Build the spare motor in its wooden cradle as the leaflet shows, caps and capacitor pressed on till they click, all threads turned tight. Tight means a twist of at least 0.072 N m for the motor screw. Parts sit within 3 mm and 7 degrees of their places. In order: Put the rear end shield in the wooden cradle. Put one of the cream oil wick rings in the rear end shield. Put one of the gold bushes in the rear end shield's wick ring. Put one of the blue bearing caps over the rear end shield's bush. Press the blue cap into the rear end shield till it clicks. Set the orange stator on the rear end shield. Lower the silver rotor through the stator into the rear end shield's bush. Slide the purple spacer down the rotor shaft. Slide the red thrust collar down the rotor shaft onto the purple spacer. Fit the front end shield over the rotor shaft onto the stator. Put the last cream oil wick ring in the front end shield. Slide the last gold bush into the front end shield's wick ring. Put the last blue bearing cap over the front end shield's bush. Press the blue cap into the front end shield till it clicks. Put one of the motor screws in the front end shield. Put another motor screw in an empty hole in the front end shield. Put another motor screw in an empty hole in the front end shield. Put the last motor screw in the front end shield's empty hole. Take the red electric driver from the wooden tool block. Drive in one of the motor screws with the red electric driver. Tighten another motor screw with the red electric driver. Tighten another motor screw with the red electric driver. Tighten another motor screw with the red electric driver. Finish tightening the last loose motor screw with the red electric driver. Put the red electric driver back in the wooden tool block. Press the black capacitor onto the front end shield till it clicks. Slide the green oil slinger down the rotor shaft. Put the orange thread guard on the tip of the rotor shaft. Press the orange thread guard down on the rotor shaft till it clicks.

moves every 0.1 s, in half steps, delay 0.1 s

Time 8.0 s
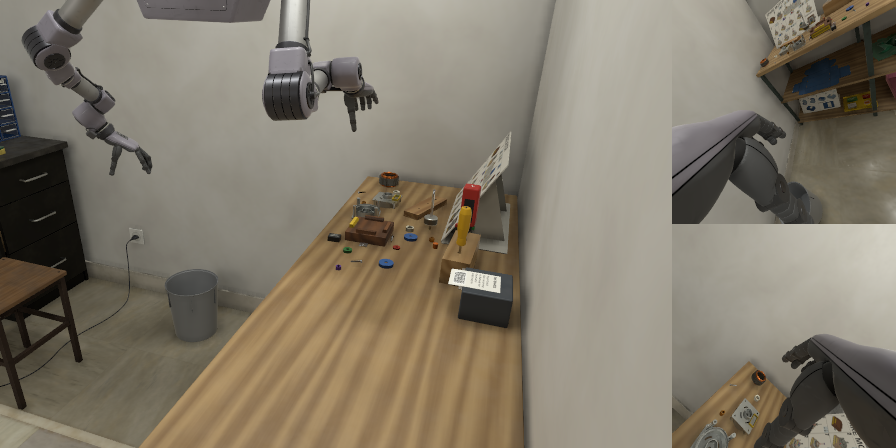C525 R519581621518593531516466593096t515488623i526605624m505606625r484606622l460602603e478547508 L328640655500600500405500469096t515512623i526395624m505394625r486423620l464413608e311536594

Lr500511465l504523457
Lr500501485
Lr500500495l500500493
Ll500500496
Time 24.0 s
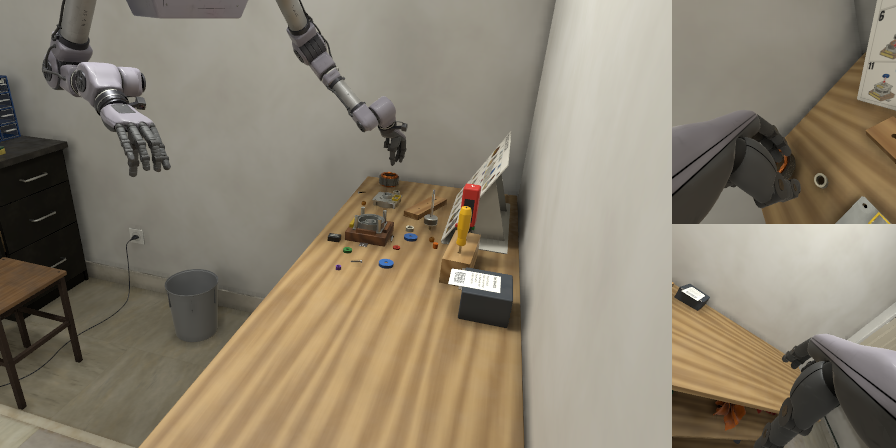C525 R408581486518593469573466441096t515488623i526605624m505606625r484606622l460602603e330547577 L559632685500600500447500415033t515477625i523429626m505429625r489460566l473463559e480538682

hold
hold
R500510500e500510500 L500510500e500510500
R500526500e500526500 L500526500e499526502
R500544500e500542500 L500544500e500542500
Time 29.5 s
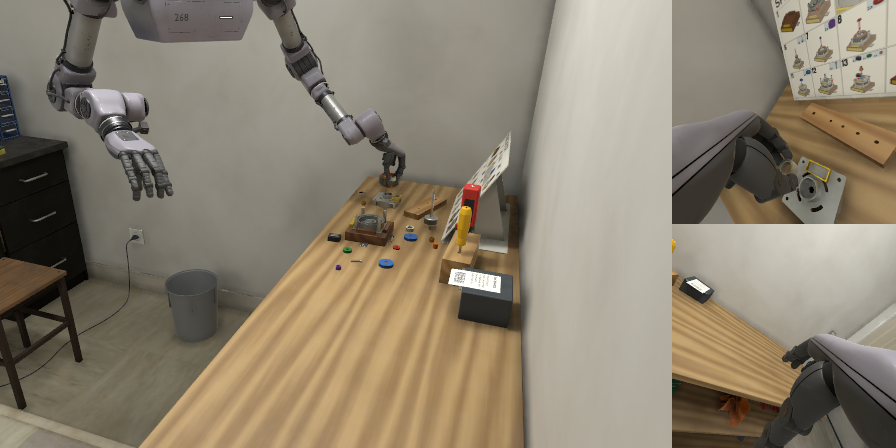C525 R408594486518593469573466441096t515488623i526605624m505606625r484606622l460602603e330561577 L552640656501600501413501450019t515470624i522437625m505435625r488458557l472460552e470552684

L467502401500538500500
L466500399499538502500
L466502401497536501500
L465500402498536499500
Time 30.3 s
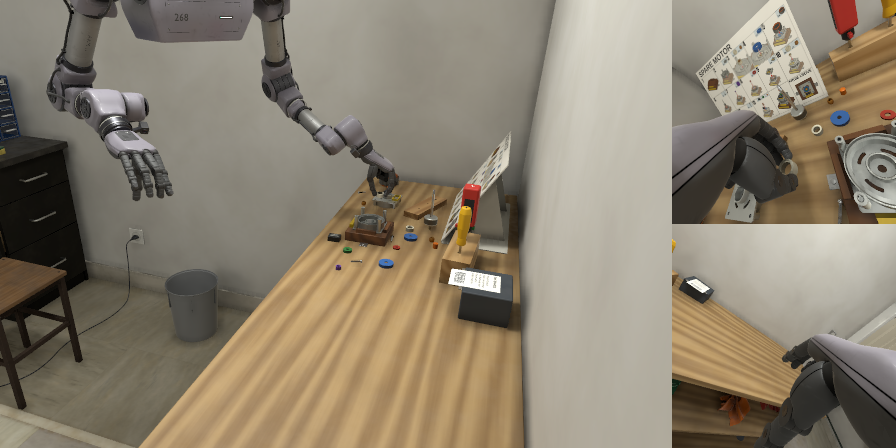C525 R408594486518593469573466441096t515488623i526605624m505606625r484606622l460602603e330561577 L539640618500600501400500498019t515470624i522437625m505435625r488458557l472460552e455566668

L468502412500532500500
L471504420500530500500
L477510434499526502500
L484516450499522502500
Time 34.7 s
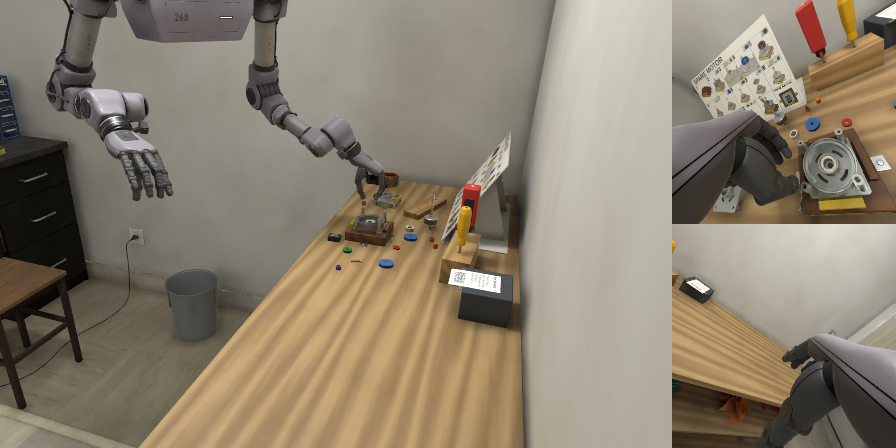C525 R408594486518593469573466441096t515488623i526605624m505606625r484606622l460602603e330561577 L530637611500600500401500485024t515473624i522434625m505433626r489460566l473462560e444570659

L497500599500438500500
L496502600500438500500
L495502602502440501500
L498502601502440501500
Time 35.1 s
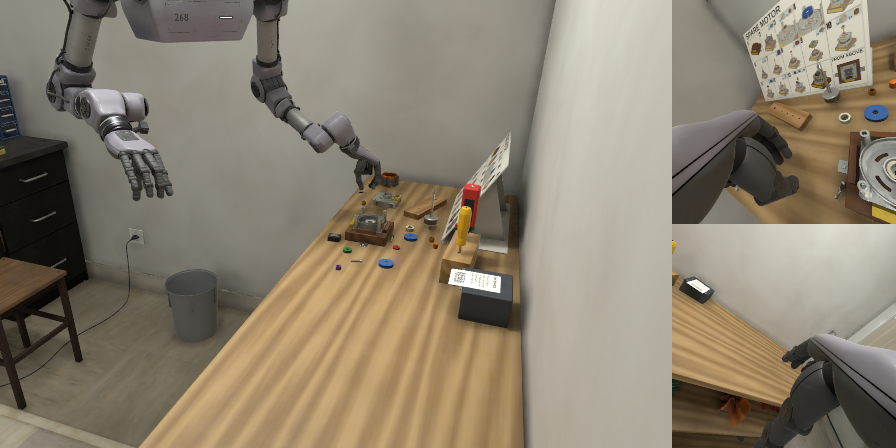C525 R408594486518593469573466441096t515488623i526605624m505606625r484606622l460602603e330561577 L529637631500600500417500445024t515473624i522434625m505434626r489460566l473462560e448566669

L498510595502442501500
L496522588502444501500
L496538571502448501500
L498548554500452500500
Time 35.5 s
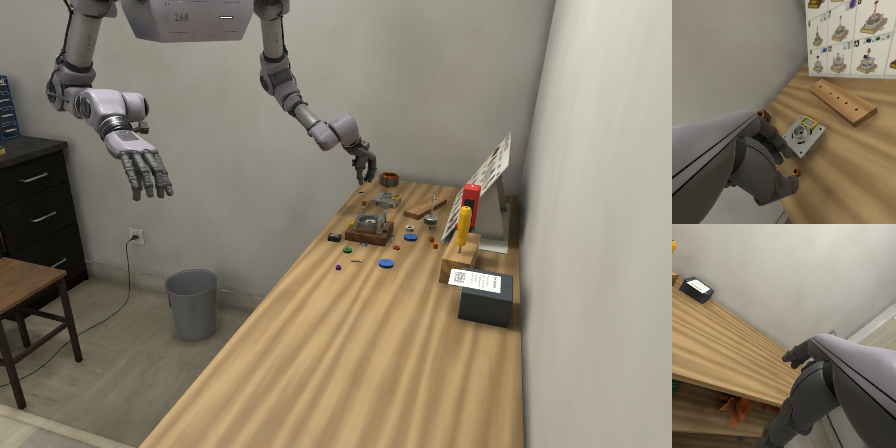C525 R408594486518593469573466441096t515488623i526605624m505606625r484606622l460602603e330561577 L528641650500600500445500417024t515473624i522434625m505434626r489460566l473462560e454562675

L499548533500462500500
L499544521500470500500
L500536513499478502500
L500526506502484501500
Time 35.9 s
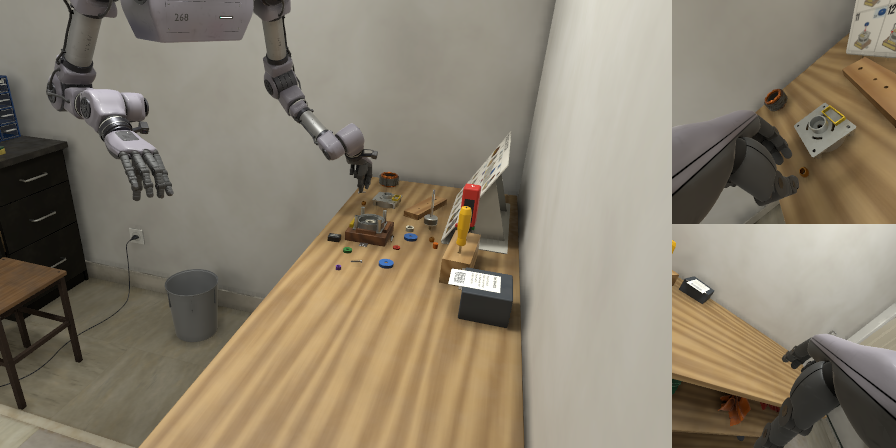C525 R408594486518593469573466441096t515488623i526605624m505606625r484606622l460602603e330561577 L528650655500600499465500406024t515473624i522434625m505434626r489460566l473462560e457565670

L500514506502490501500
hold
hold
hold
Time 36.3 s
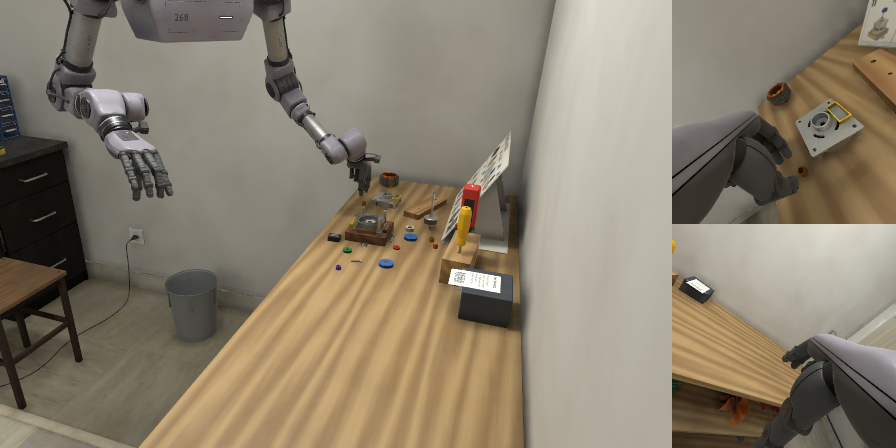C525 R408594486518593469573466441096t515488623i526605624m505606625r484606622l460602603e330561577 L528652656500600500470500405024t515473624i522434625m505434626r489460566l473462560e458566669

L504512501
L509524505498502499500
L509534503
L508534503
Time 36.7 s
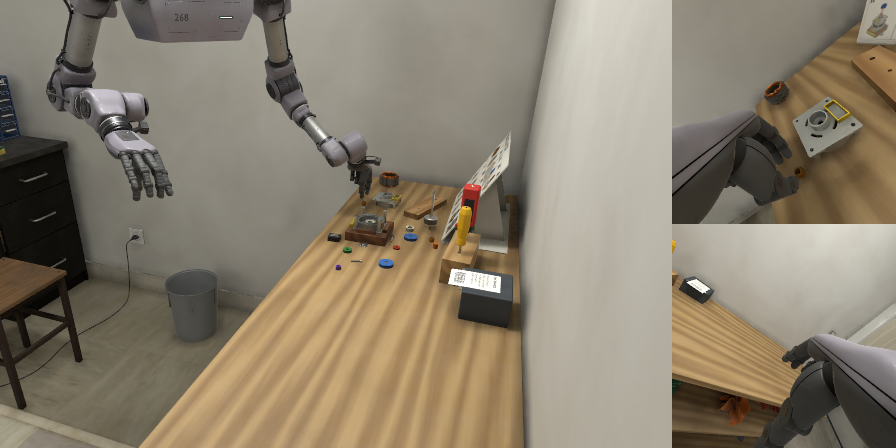C525 R408594486518593469573466441096t515488623i526605624m505606625r484606622l460602603e330561577 L529655656500600500469500405024t515473624i522434625m505434626r489460566l473462560e458566667

L504530501
L502524501
L500518500
L500514500
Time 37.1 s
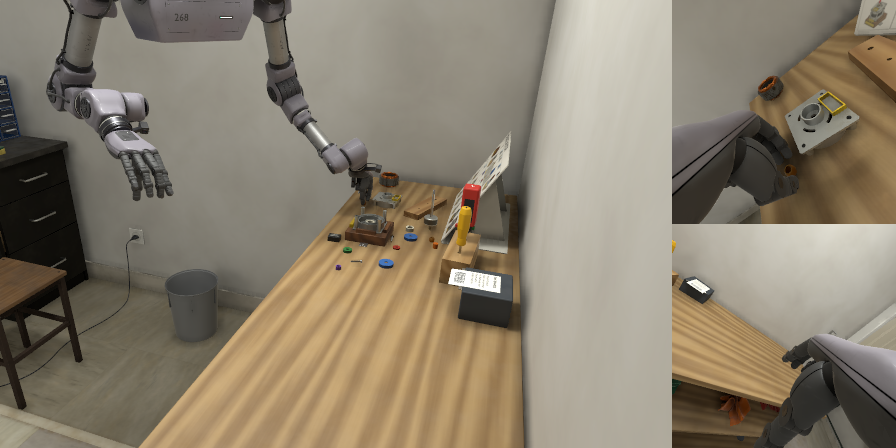C525 R408594486518593469573466441096t515488623i526605624m505606625r484606622l460602603e330561577 L530661656500600499469500405024t515473624i522434625m505434626r489460566l473462560e460568663

L500508500
hold
hold
Lt500497500i500503500m500504500
Lt500496500i500505500m500506500
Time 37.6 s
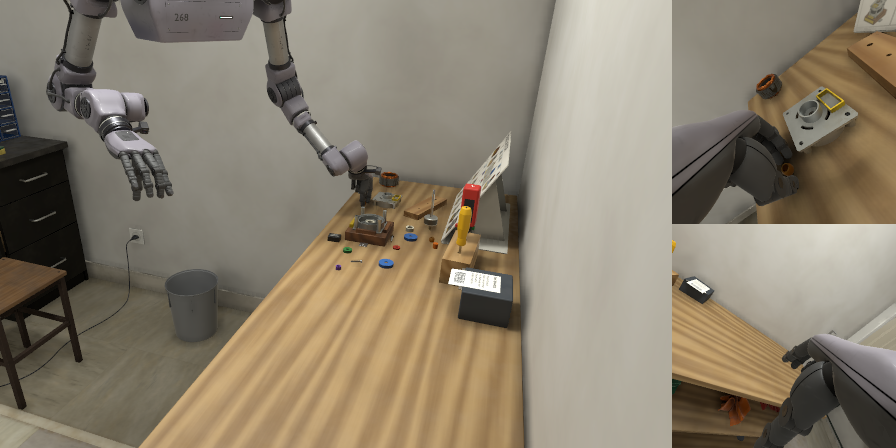C525 R408594486518593469573466441096t515488623i526605624m505606625r484606622l460602603e330561577 L530662656500600499469500405024t515473624i522434625m505434626r489460566l473462560e460569662

Lt500496500
Lt500496500i500505500m500505500
Lt500497500i500504500
Lt500497500
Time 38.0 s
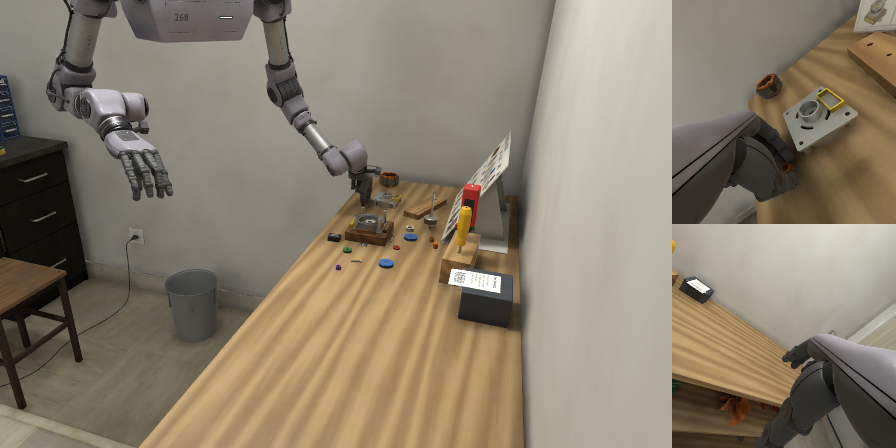C525 R408594486518593469573466441096t515488623i526605624m505606625r484606622l460602603e330561577 L530662656500600499469500405013t515468624i522440625m505440626r489460566l473462560e460569662

Lt500499500i500501500
Lt500495498i500502499m500503498r500500498l500500498
L500498500t500494498i500503499m500504498r500500497
L500496500t500493498i500504499m500505498l500500497
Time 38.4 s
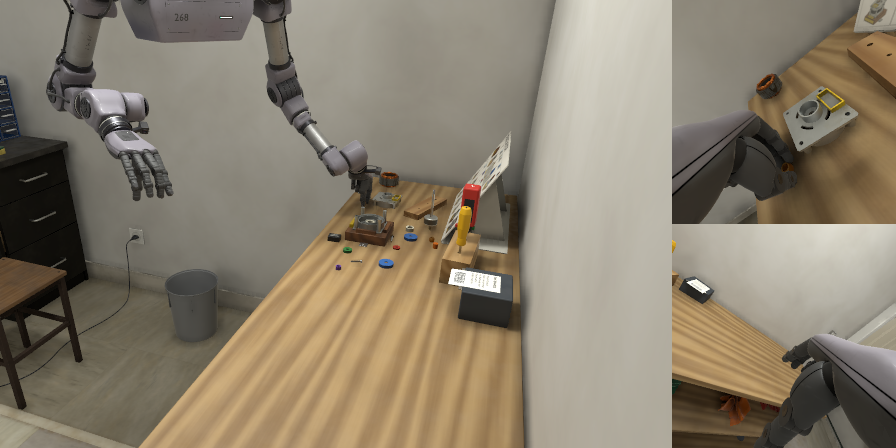C525 R408594486518593469573466441096t515488623i526605624m505606625r484606622l460602603e330561577 L530662656500600499469499405010t515466624i521441625m505442625r489460565l473462559e460569662

L500490500m500504499r500500497
L500486500r500500497l500500498
L501472498l500500498
L501454492r500500497l500500498
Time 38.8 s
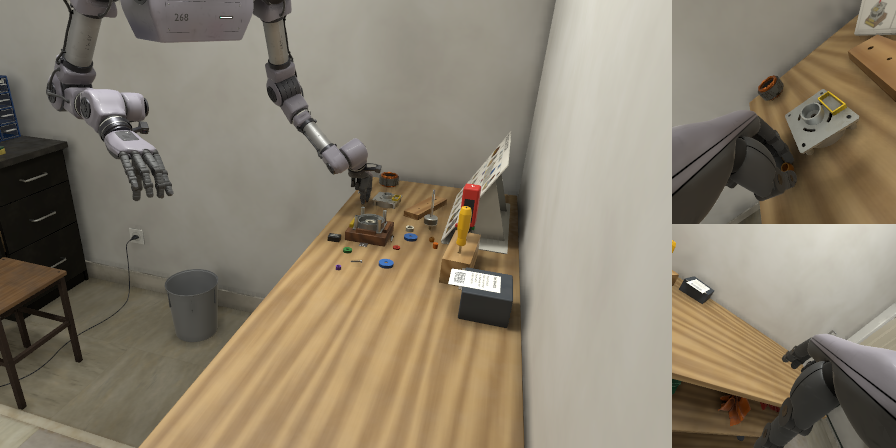C525 R408594486518593469573466441096t515488623i526605624m505606625r484606622l460602603e330561577 L530659656500600499469499405009t515466624i521442625m505442625r489460561l473462556e459568664

L500434481
L501416467t501494499r500499498l500499498
L501422449500512500500
L502446435500536500500
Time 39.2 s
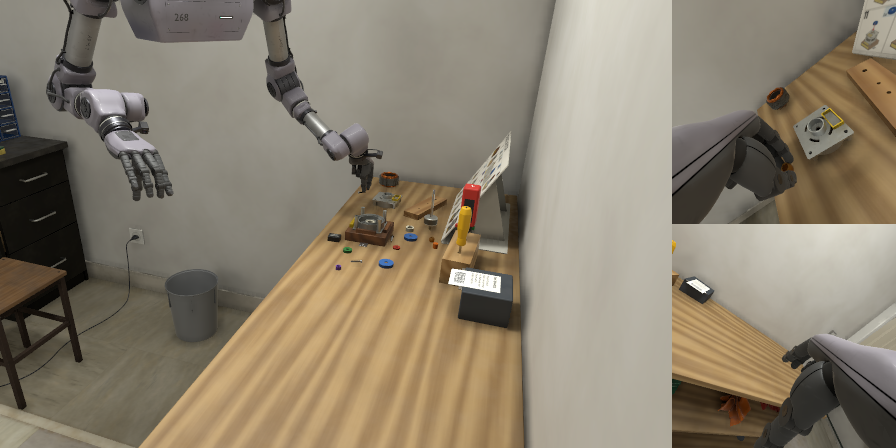C525 R409594486518593469573466441096t515488623i526605624m505606625r484606622l460602603e330561577 L530643650501600499466500406009t515466624i521442625m505442625r488459558l473462553e458565669

L500474428502554501500r500499499l500499499
L499490425500560500500
L501498426500562500500
L501500426500564500500
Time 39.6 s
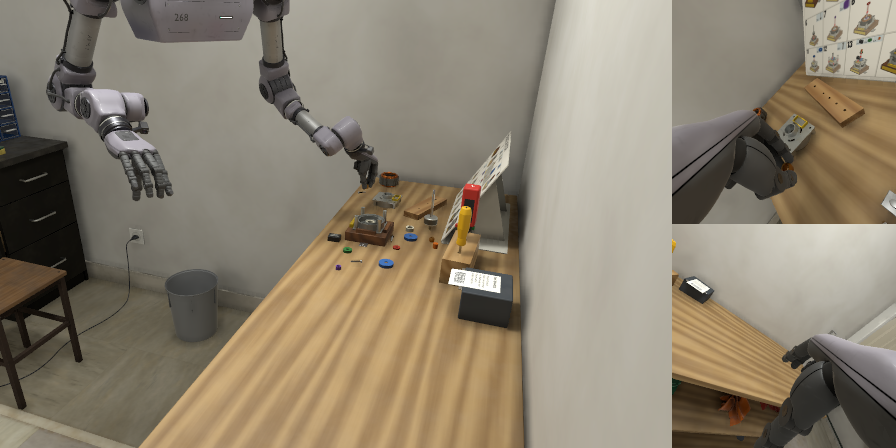C525 R408594486518593469573466441096t515488623i526605624m505606625r484606622l460602603e330561577 L530640637500600500436500423009t515466624i521442625m505442625r488458558l472461552e453567666

L501502426500562500500
L501500426498562499500
L502500424498564499500
L500500428498562499500
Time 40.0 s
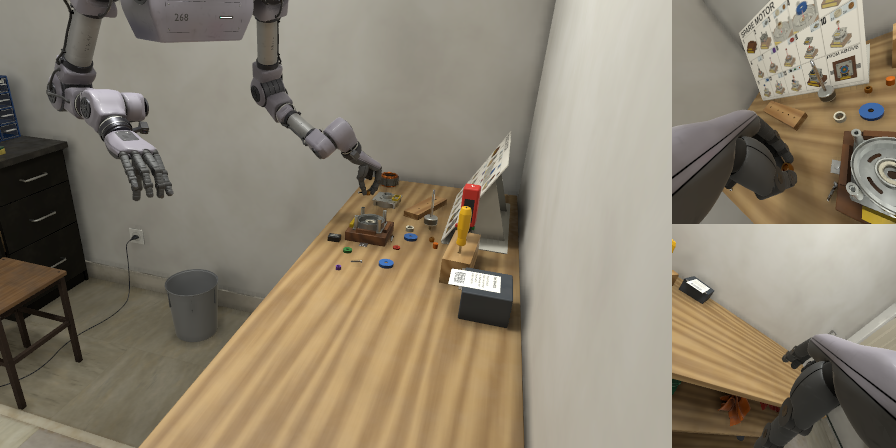C525 R408594486518593469573466441096t515488623i526605624m505606625r484606622l460602603e330561577 L531640622500600500409500458009t515466624i521442625m505442625r488458558l472461552e447569661

L501502426498564499500
L501502426498562499500
L502502430498558499500
L501502439498552499500
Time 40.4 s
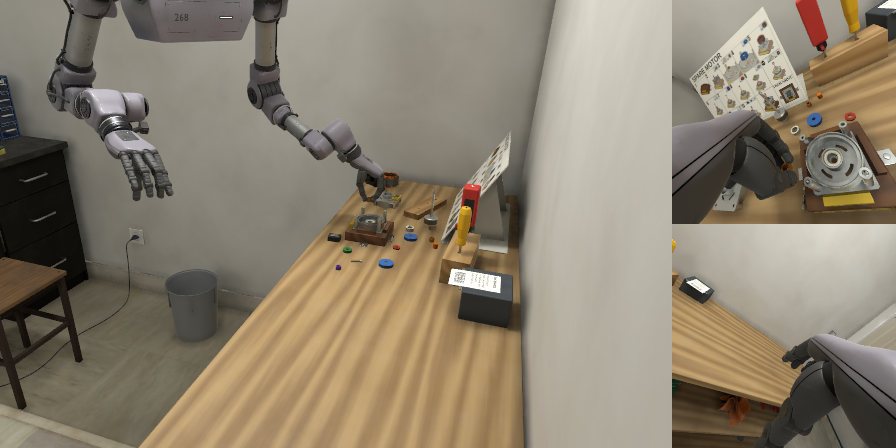C525 R408594486518593469573466441096t515488623i526605624m505606625r484606622l460602603e330561577 L531640605500600500400500505009t515466624i521442625m505442625r488458558l472461552e445571656

L500506447499544502500
L499512455499532502500
L502518465500520500500
L500524477
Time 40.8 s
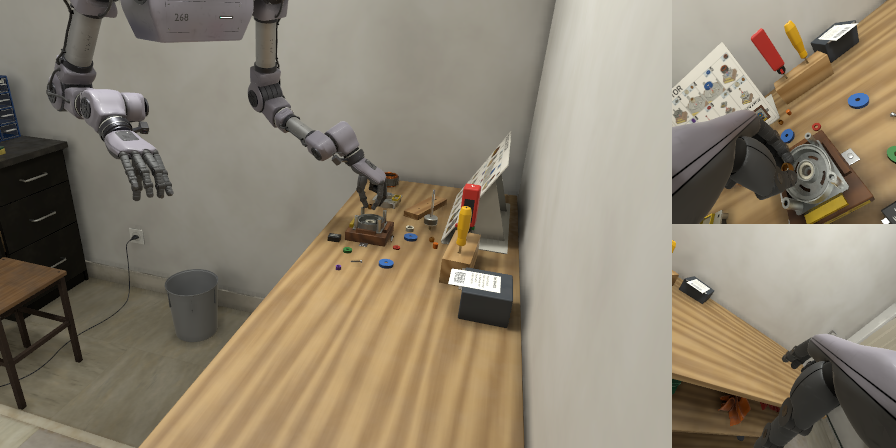C525 R408594486518593469573466441096t515488623i526605624m505606625r484606622l460602603e330561577 L531642596500600500404500528009t515466624i521442625m505442625r488458558l472461552e446572653

L500520489498502499500
L499510496
hold
L500500500
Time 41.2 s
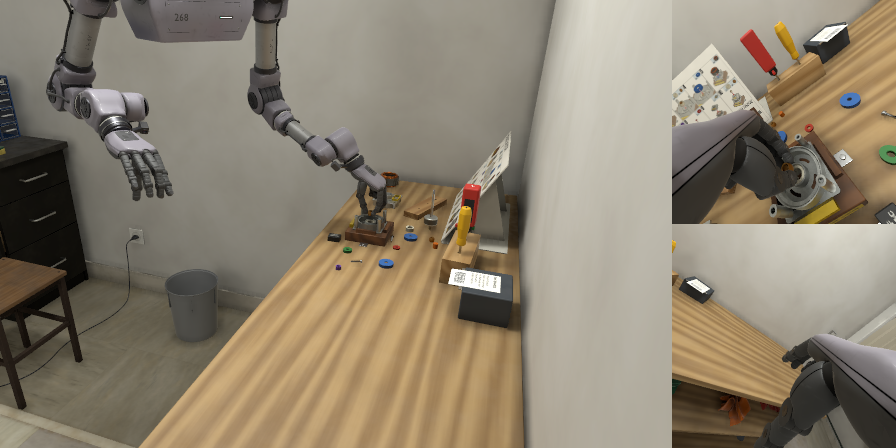C525 R408594486518593469573466441096t515488623i526605624m505606625r484606622l460602603e330561577 L531645594500600500405500531009t515466624i521442625m505442625r488458558l472461552e446574650

hold
hold
L502512501497500501500
L504522501497500503500
L502520501497500503500
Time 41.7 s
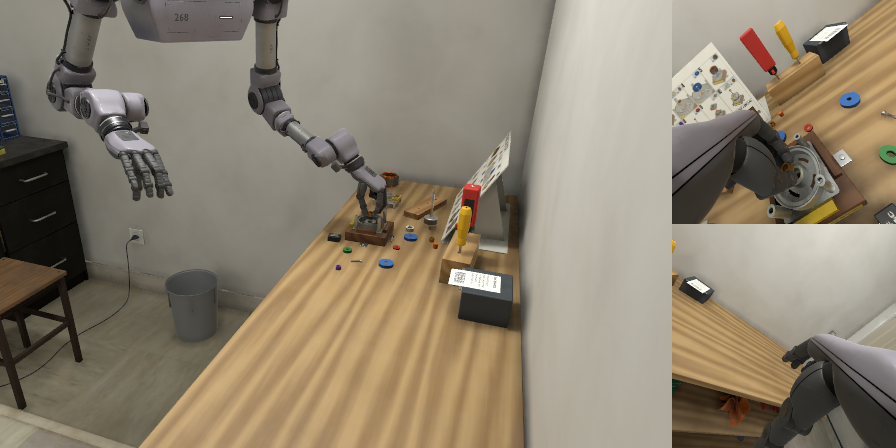C525 R408594486518593469573466441096t515488623i526605624m505606625r484606622l460602603e330561577 L531647594499600499405500531009t515466624i521442625m505442625r488458558l472461552e447574650

L500512500
L500508500
L500506500
L501506498
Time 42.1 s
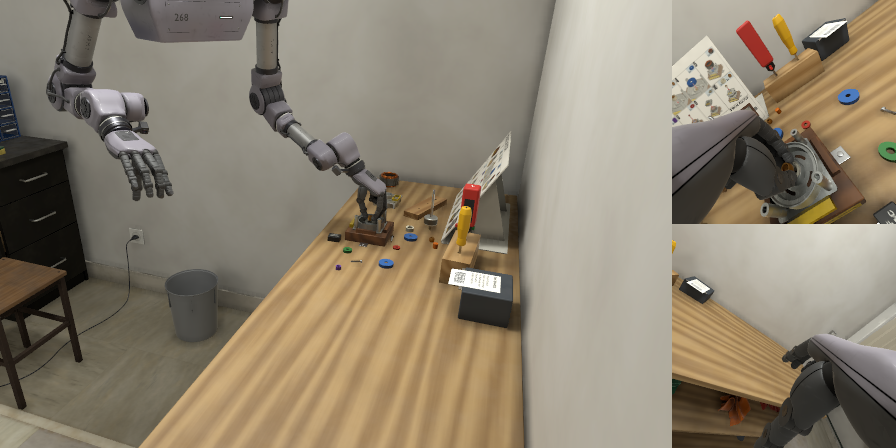C525 R408594486518593469573466441096t515488623i526605624m505606625r484606622l460602603e330561577 L531649594499600498405499531009t515466624i521442625m505442625r488458558l472461552e448574649

L500506500
hold
hold
hold
L500500500500502500500t500495498i500502499m500502499
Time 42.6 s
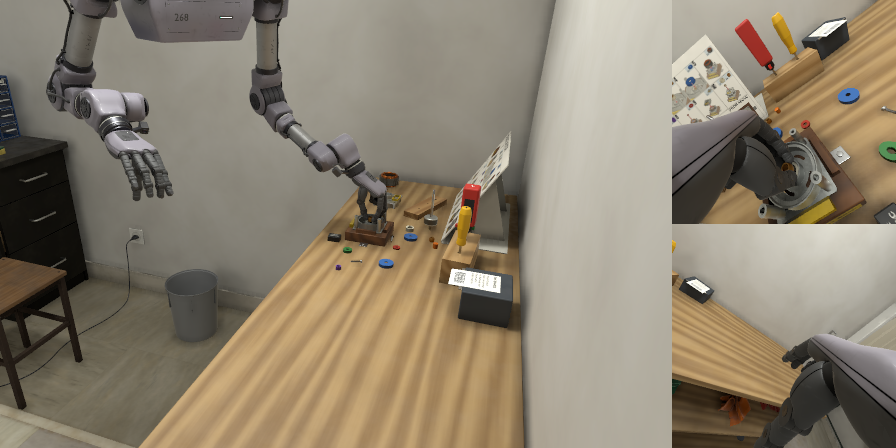C525 R408594486518593469573466441096t515488623i526605624m505606625r484606622l460602603e330561577 L531650594499600498405500531009t515466624i521442625m505442625r488458558l472461552e448574649

Lt500498500i500501500m500501500
Lt500501500i500499500m500499500
hold
Lt500501500i500499500m500499500
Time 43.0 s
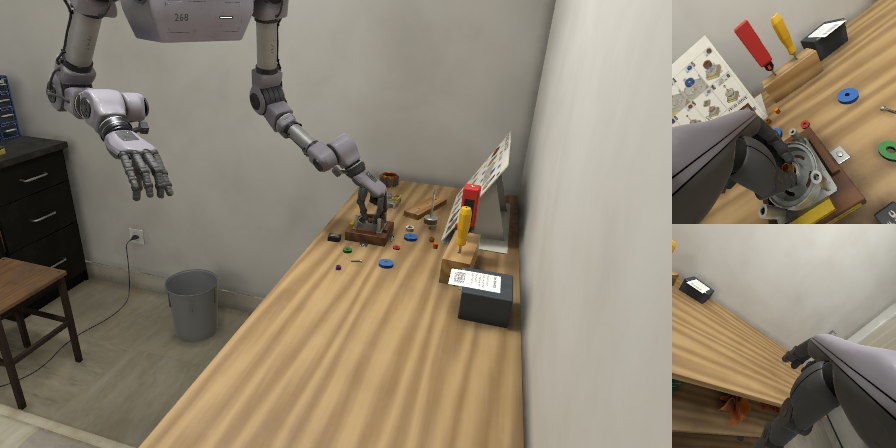C525 R408594486518593469573466441096t515488623i526605624m505606625r484606622l460602603e330561577 L531650594499600498405500531012t515468625i522441625m505441625r488458558l472461552e448574649

Lt500501500i500499500m500499500
Lt500503500i500497500m500496500
Lt500503500i500496500m500495500
Lt500502500m500497500
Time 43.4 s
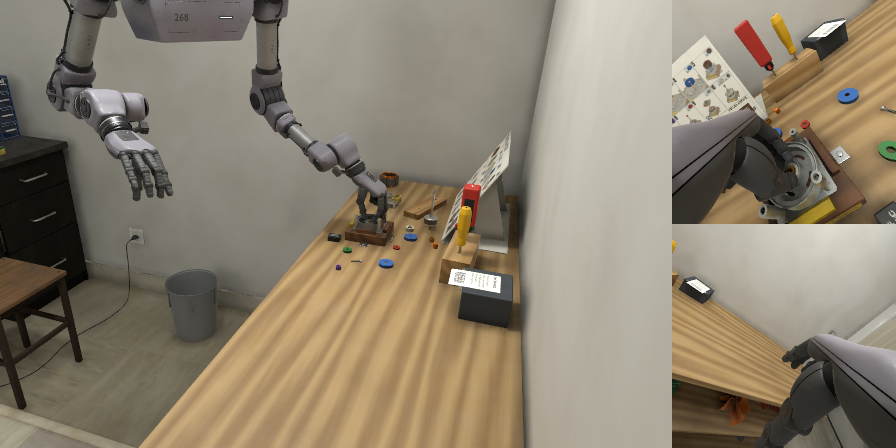C525 R408594486518593469573466441096t515488623i526605624m505606625r484606622l460602603e330561577 L531650594499600498405500531017t515470625i522438625m505438625r488458558l472461552e448574649

Lm500498500r500501502l500501501
L500498500i500499500
L499482496500504500500t500504500i500495500m500495500r500501504l500501504
L501462490500506500500t500507500i501492500m500492500r500501505l500501505
L504444476500512500500t500510500i501490500m500490500r500501505
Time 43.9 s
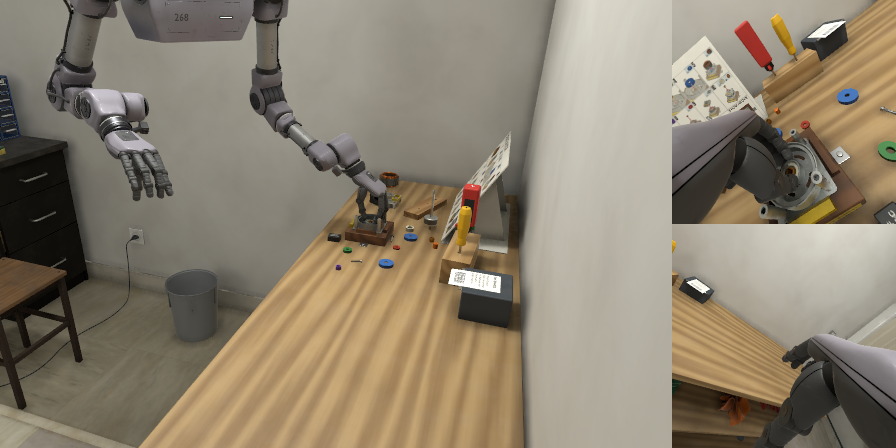C525 R408594486518593469573466441096t515488623i526605624m505606625r484606622l460602603e330561577 L531649594499600498405499532021t515472625i522435625m505435625r489459560l473462554e448574649

L509440458500518500500t500511500i501489500m500489500r500500504l500500503
L514454433503524499500
L517474411503526499500
L518490396500526500500i500499500l500500501
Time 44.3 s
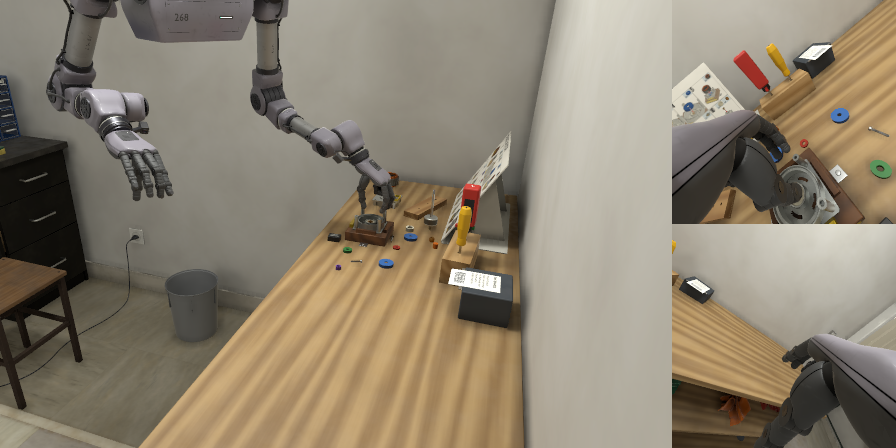C525 R408594486518593469573466441096t515488623i526605624m505606625r484606622l460602603e330561577 L533638586499600499410500543046t515483625i523423625m505423625r489460565l473462559e449575647

L519496394500526500500
L519504399501526498500
L518512402501524498500
L514528418500522500500
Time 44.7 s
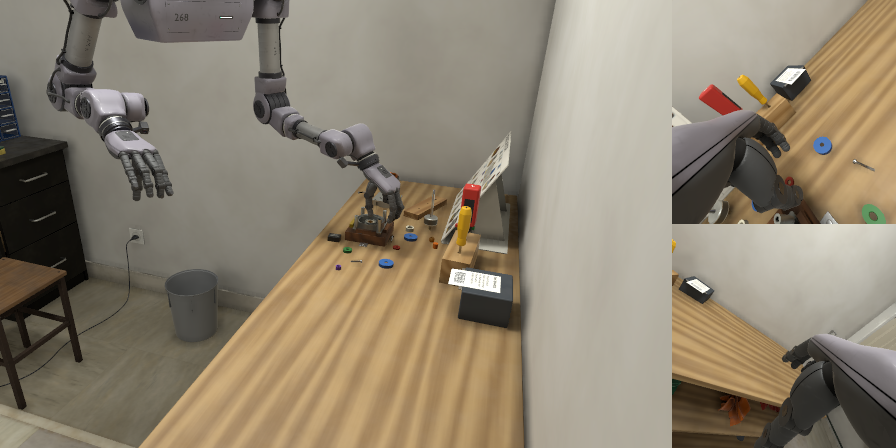C525 R408594486518593469573466441096t515488623i526605624m505606625r484606622l460602603e330561577 L537637565499600499419500559049t515485625i523422625m505421625r489460566l473462559e454577629

L510542438500520500500
L506552460500518500500
L504552476501514498500
L504540489501510498500
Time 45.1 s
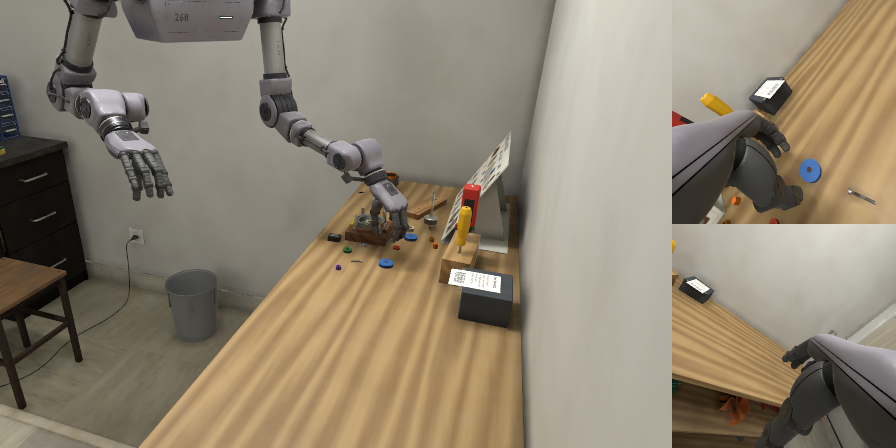C525 R408594486518593469573466441096t515488623i526605624m505606625r484606622l460602603e330561577 L539645551499600500429499570049t515485625i523422625m505421625r489460566l473462560e461577616

L502530494498508499500
hold
L500506500
hold
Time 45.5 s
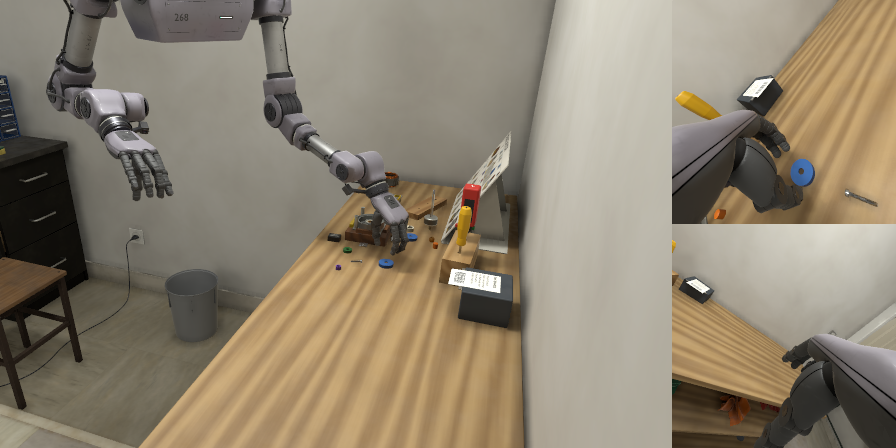C525 R408594486518593469573466441096t515488623i526605624m505606625r484606622l460602603e330561577 L539652549500600500433500574049t515485625i523422625m505421625r489460566l473462560e464576614

hold
L499512496
L499524491
L498532489502500501500
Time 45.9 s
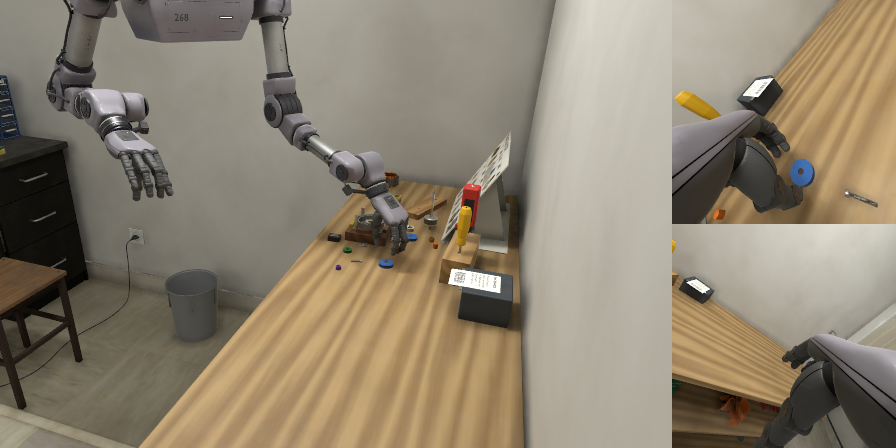C525 R408594486518593469573466441096t515488623i526605624m505606625r484606622l460602603e330561577 L539653548500600500433500574049t515485625i523422625m505421625r489460566l473462560e465576612

L498534493
L499530497
L500526500
L500518500
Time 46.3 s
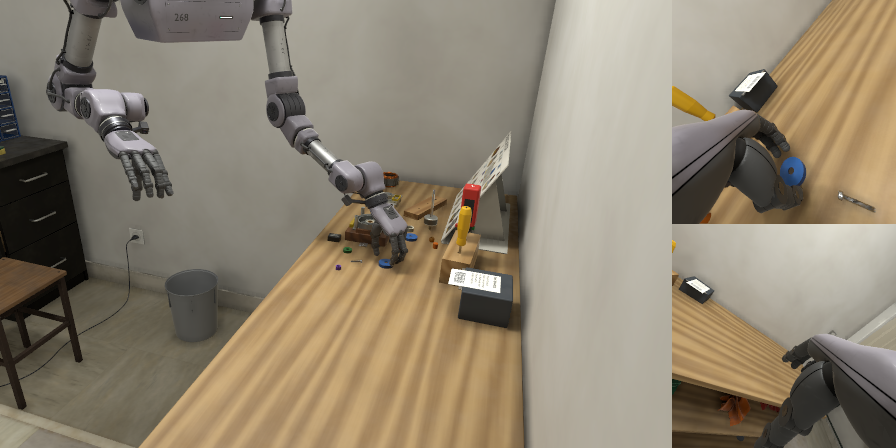C525 R408594486518593469573466441096t515488623i526605624m505606625r484606622l460602603e330561577 L539660547500600500433499574049t515485625i523422625m505421625r489460566l473462560e467575609

L500512500
L499508502
hold
hold
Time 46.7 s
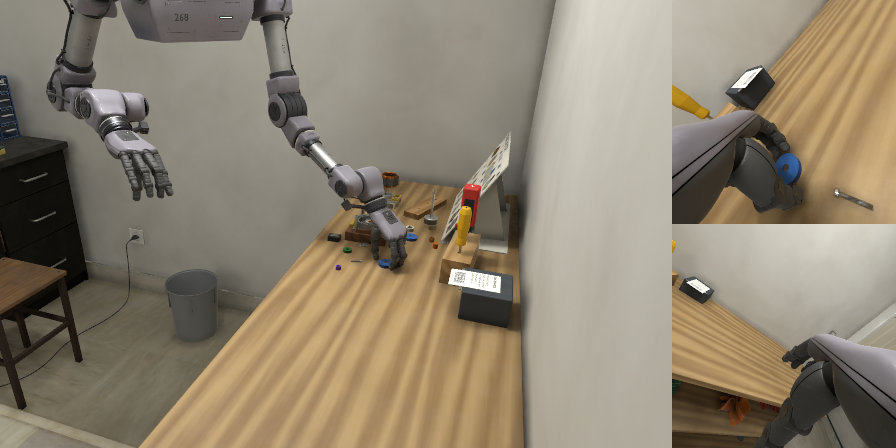C525 R408594486518593469573466441096t515488623i526605624m505606625r484606622l460602603e330561577 L539662547500600500433499574049t515485625i523422625m505421625r489460566l473462560e468574608

hold
Lt500497500i500502500m500502500
Lt500494500i500505500m500505500
Lm500505500
Lt500495500i499505500m500505500
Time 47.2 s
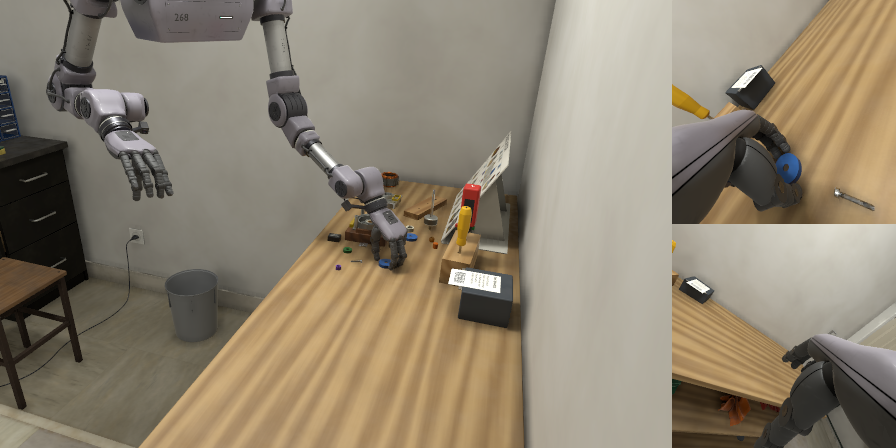C525 R408594486518593469573466441096t515488623i526605624m505606625r484606622l460602603e330561577 L539662547500600500433500574042t515481625i523425625m505425625r489460566l473462560e468574608

Lt500496500i500505500m500505500
Li500502500m500501500
Lt500494499i500502499m500502499r500500498l500500498
L500496500r500500497
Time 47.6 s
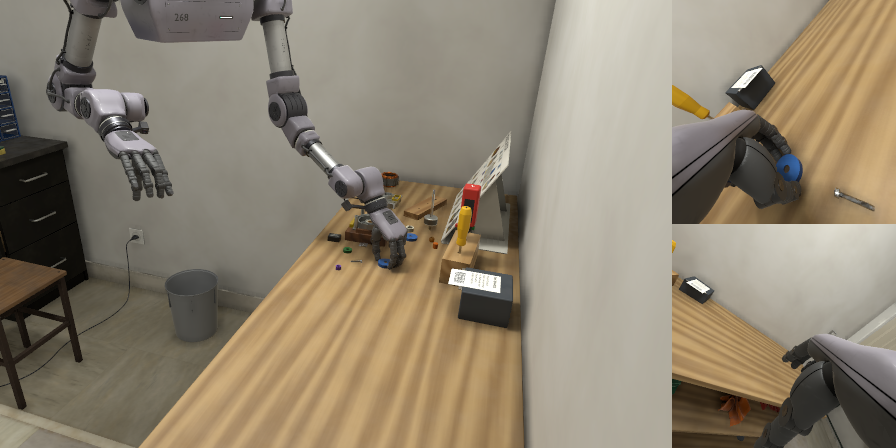C525 R408594486518593469573466441096t515488623i526605624m505606625r484606622l460602603e330561577 L539662547500600500433500574037t515479625i523428626m505428626r489460566l473462559e468574608

L500494500t501493498i500504499m500504499l500500497
L500488500r500500497
L500482500500498500500r500500497l500500498
L499466504500496500500t500494499l500500498
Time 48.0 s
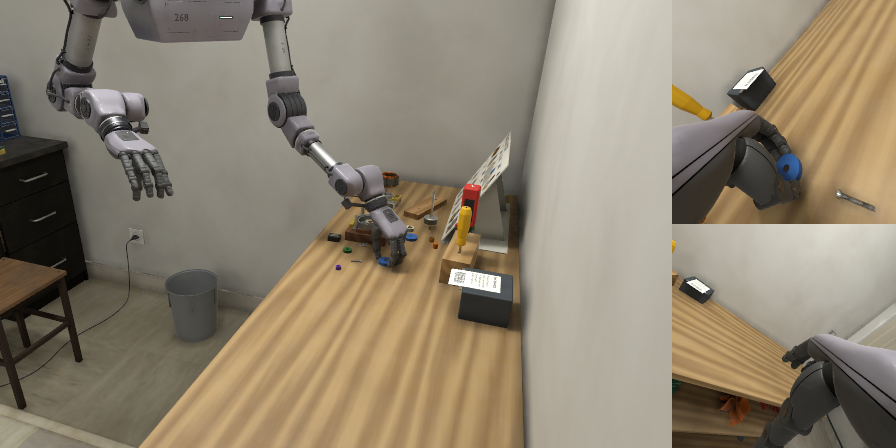C525 R408594486518593469573466441096t515488623i526605624m505606625r484606622l460602603e330561577 L539660547500600500433500574035t515478624i523428625m505428625r489460562l473462556e467575609

L497448508500492500500
L496432516500486500500i500503500r500499499l500499498
L495422526500480500500
L493432550500476500500
